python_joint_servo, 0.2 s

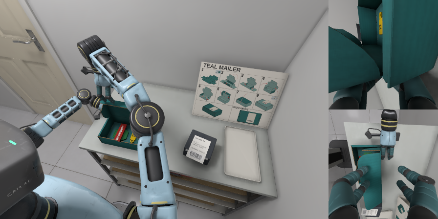R joints 107 -15 -77 42 91 -105 57, 508 99 1042, 8 0 -100, 100 2 8, 62, tips 19 -39 131, 19 39 131, -19 39 131, -19 -39 131. L joints 45 38 -45 74 116 -72 -79, 539 100 842, 0 -91 -42, 0 42 -91, 0, tips 19 7 131, 19 -6 131, -19 -7 131, -19 6 131. Torso joints 604. Base. Camera 77 -254 1548, 61 17 -78, 25 -97 -1
right.servo_j([1.861, -0.267, -1.352, 0.725, 1.580, -1.826, 0.992])
right.gripper.move(0.062)
right.move_thumb(0.019, -0.039, 0.131)
right.move_index(0.019, 0.039, 0.131)
right.move_middle(-0.019, 0.039, 0.131)
right.move_ring(-0.019, -0.039, 0.131)
left.servo_j([0.779, 0.661, -0.777, 1.293, 2.032, -1.248, -1.377])
left.gripper.move(0.000)
left.move_thumb(0.019, 0.007, 0.131)
left.move_index(0.019, -0.006, 0.131)
left.move_middle(-0.019, -0.007, 0.131)
left.move_ring(-0.019, 0.006, 0.131)
torso.move(0.604)
base.move(0.000, 0.000, 0.000)

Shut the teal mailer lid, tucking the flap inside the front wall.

right.servo_j([1.811, -0.195, -1.354, 0.902, 1.575, -1.809, 1.089])
right.move_thumb(0.019, -0.040, 0.131)
left.servo_j([0.779, 0.661, -0.777, 1.294, 2.032, -1.248, -1.377])
left.move_thumb(0.019, 0.004, 0.129)
left.move_index(0.019, -0.002, 0.129)
left.move_middle(-0.019, -0.003, 0.129)
left.move_ring(-0.019, 0.002, 0.129)
